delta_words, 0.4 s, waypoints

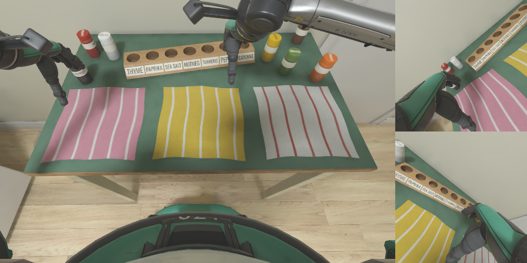R 81 320 368, 0 100 0, 0 0 100, 96, tips 15 -12 123, 21 106 124, 4 106 125, -13 107 122, -28 104 102. L -313 336 317, 0 100 -1, 0 -1 -100, 96, tips 15 12 123, 21 -106 124, 4 -106 125, -13 -107 122, -28 -104 102. Base. Head 0 55. Camera 480, 0 88 47, 100 0 0

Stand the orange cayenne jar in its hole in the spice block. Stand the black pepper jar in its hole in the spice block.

R near 1 tipaway 0 L near 1 tipaway 0 B549500501 E500497
